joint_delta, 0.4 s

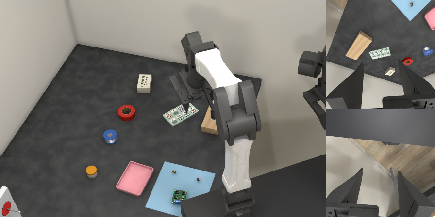R joints 43 12 108 66 88 43, 225 -95 911, -10 -4 -99, 0 100 -4, 75. L joints 3 2 101 56 94 8, 386 289 981, 35 5 -94, -10 99 1, 75. Camera -657 665 2192, 65 -17 -74, -32 -95 -7

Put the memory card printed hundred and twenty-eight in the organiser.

L496464523646475458500
